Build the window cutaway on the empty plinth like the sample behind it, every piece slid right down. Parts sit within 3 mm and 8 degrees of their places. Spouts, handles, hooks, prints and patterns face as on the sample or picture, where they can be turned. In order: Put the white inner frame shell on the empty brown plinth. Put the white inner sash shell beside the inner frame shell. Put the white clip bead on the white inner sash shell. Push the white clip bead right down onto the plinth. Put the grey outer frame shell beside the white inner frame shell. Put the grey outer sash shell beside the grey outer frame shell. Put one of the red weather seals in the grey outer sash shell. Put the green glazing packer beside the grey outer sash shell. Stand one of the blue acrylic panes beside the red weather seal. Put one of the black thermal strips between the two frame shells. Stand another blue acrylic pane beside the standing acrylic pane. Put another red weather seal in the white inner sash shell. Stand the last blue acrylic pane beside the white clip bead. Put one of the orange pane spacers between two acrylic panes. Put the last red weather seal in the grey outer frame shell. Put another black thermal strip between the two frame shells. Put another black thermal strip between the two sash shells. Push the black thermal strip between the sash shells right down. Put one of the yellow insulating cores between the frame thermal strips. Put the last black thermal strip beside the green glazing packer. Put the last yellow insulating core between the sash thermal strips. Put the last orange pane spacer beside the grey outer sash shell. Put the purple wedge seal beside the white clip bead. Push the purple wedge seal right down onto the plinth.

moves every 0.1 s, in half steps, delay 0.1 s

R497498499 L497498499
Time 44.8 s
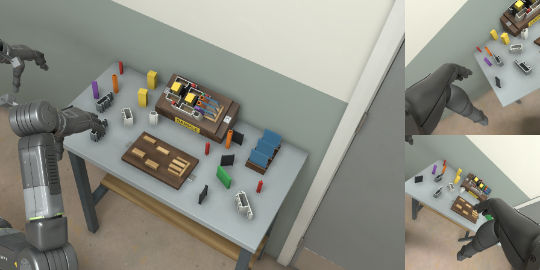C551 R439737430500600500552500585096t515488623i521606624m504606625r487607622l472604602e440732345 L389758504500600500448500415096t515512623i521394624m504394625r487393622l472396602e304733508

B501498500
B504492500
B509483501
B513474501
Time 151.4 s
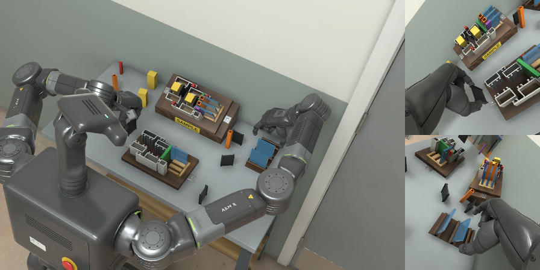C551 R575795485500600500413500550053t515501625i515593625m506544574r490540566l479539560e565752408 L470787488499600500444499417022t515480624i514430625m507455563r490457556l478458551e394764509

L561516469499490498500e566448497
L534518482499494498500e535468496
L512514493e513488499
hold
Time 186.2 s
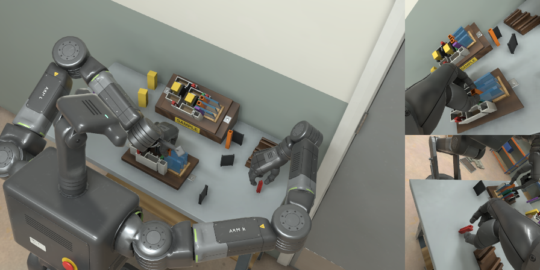C551 R568805449500600500401500484011t515528624i515565625m506544575r490540566l479539560e572756384 L495794468500600504454504411005t516467624i517440625m506455562r490458556l478458551e426728496

Rt500503500i501496500 L496466500t500502500i499498500m500501503r500501502l500501502
Rt500503500i501496500 L497474499i499498500m500500504r500501506l500501503
Rt500503500i501496500 Lt500502500i499498500m500500505l501502506
Rt500503500i500496500 Lm500503505l500501504
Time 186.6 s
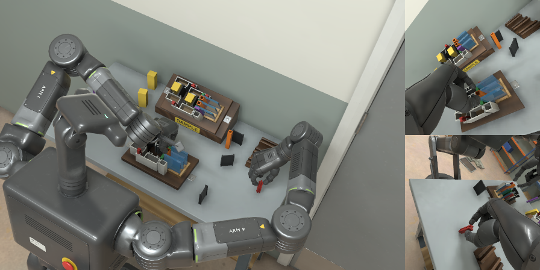C551 R568805449500600500401500484005t515532624i516560625m506544575r490540566l479539560e572756384 L495789468500600504454504411008t515469624i516437625m506455565r490460560l478459553e425726495

Rt500503500i500496500 Lm500501506r500500502
Rt500503500 Lm500499504r500500502l500500502
Rt500499500i500499500 Lm500499504
Rt500505499i501494498m500500499l500500499 Lr500500502
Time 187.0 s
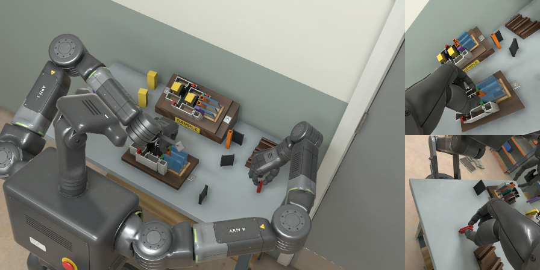C551 R568805449500600500401500484002t515534624i516557626m506544575r490540566l479539560e572756384 L495789468500600504454504411010t515470624i516436625m506456572r490460563l478460557e425726495

Rt501511497i502488496m500500497r500500497l500500497 Lr500500502l501500502
Rt501516495i502485494l501500497 Lm500500501
Rm500500497r500500497
Rt502515494i503485494m500500497r500500497l501501498 Lr500500501l500501501
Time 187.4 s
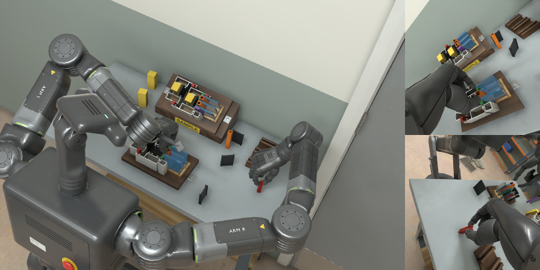C551 R568805449500600500401500484000t515535624i516555625m506544572r490540563l479539557e572756384 L495789468500600504454504411009t515471624i515436625m507456574r490460565l479460559e425726495

Rt502515495m500500497r500500497l501500498
R497494499m500500497r500500497l500500498 L494496502500502500500
R496478500500504500500m500500497r500500497l500500498 L482488509500508500500
R494460502500512500500 L467480520500518500500
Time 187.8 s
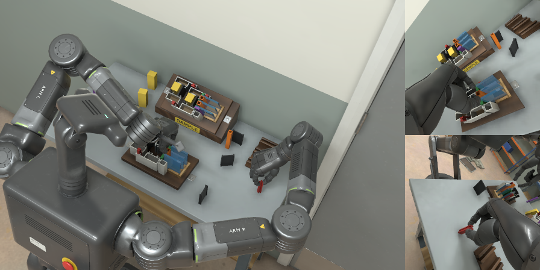C551 R568804449500600500401500484000t515536624i517555625m506544568r490540560l479540555e572756384 L495789468500600504453503412009t515471624i515436625m507456574r490460566l479461560e423726496

R485448506500524500500m500500497r500501498l500501498e501478487 L448480532497528499500
R474448511500534500500 L434486540497534499500e384514534
R465454514500538500500m500500497r499501498l500501498 L427494543498536501500e372520531
R459462517500540500500 L427494543498538501500
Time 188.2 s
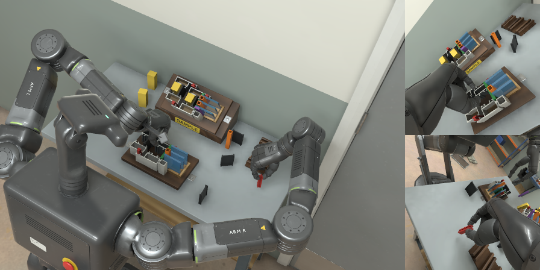C551 R565795451500600500400500501000t515536624i518555625m506544565r491541558l479541553e572752380 L485786475501600503437503422009t515471624i515436625m507456574r490460566l479461560e402728502

R456468518500540500500 L427498543498538501500
R450474520500540500500t503515495m500501499r500502499l500501499 L428498545498538501500
R449476523500540500500 L428498545498538501500
R449478523501542502500 L428498545498538501500
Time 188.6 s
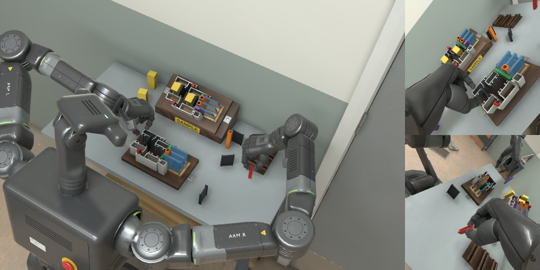C551 R556790455500600500404500528000t515536624i518555625m506545563r490542556l478542551e573751376 L471785483501600501419502441009t515471624i515436625m507456574r490460566l479461560e376737503

R449480523503542501500 L428500545500538500500
R448484521502540499500 L428502545501540502500
R446486522500540500500e498484490 L428504545499540503500e402536462
R447486524500540500500 L431504543499538503500
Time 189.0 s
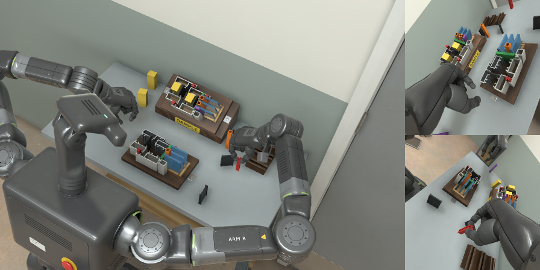C551 R547787460500600500415500553000t515536624i518555625m506545563r490542556l478542551e572749374 L457786492501600501407501464009t515471624i515436625m507456574r490460566l479461560e354746497

R449488523500542500500 L438504538500534500500
R449490523500540500500 L448504532500528500500
R449492523501540502500 L469502519500518500500
R447492524503540501500
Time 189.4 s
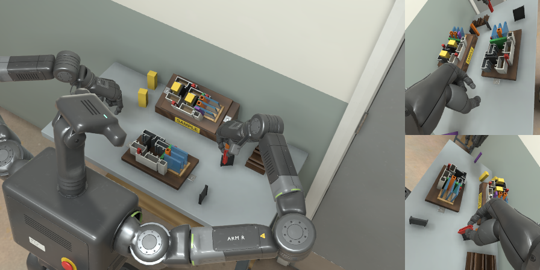C551 R537785465500600500433500574000t515536624i518555625m506545563r490542556l478542551e572746374 L446787500501600500401501484009t515471624i515436625m507456574r490460566l479461560e344751491

R448492521502540499500e493470514
R446492522500542500500
R446492522500542500500
R447494524500542500500t504515495
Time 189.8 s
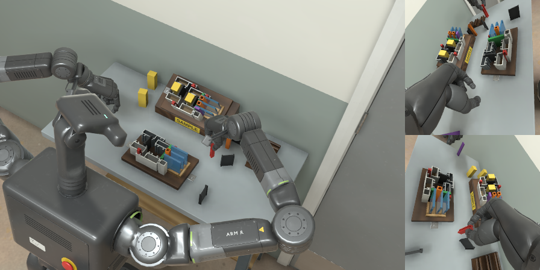C551 R526784469500600500456500590000t515536624i518555625m506545563r490542556l478542551e570740379 L445787500500600500401500486009t515471624i515436625m507456574r490460566l479461560e344751491

R447496524502540499500
R447496524503540501500 L499498498
R446498522501540502500e476456551
R448496521500542500500
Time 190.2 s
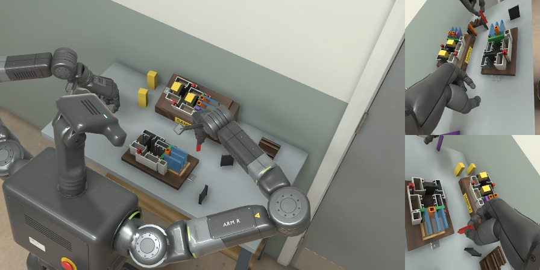C551 R516783475500600501481499598000t517536624i518555625m506545563r490542556l478542551e567732388 L445787500500600500401500486009t515471624i515436625m507456574r490460566l479461560e344751491

R448498521500542500500
R446500522502542499500
R447502524502540499500 L499498498
R449500523502540499500
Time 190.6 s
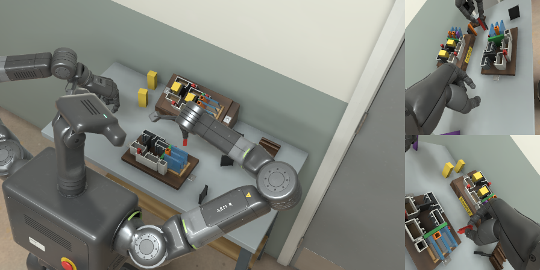C551 R506784479501600501509499600000t517536624i518555625m506545563r490542556l478542551e559724401 L445787500500600500401500486009t515471624i515436625m507456574r490460566l479461560e344751491

R449502523503542501500e441464572
R448504521503540501500
R448508521500540500500
R453512522500540500500
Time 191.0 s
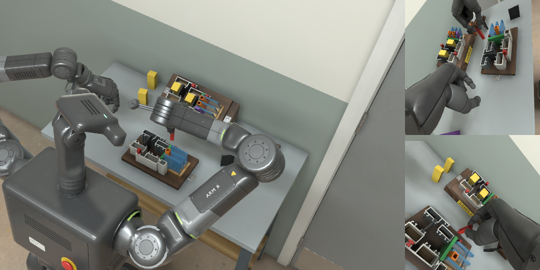C551 R496785484502600502535498594000t517536624i518555625m506545563r490542556l478542551e547718415 L445787500500600500401500486009t515471624i515436625m507456574r490460566l479461560e344751491

R463522515500534500500
R476528510500524500500
R490522502500514500500
hold
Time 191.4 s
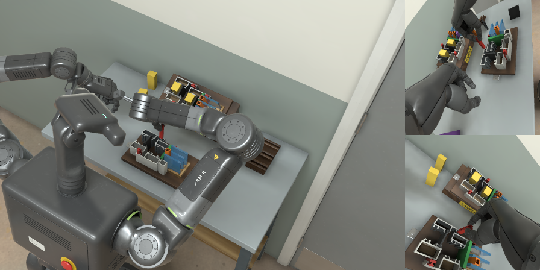C551 R489789488502600501554498584000t517536624i518555625m506545563r490542556l478542551e538719424 L445787500501600500401500486009t515471624i515436625m507456574r490460566l479461560e344751491

hold
hold
hold
hold
hold
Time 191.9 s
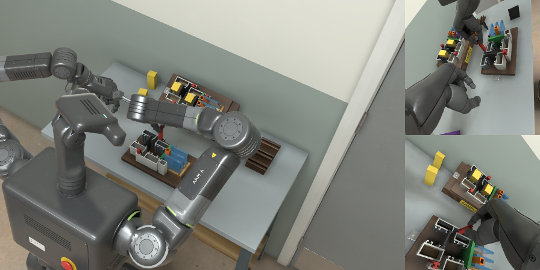C551 R489790487502600501555498584000t517536624i518555625m506545563r490542556l478542551e538719425 L445787500501600500401500486009t515471624i515436625m507456574r490460566l479461560e344751491

L503498497501500502500
R503498497
hold
hold
hold
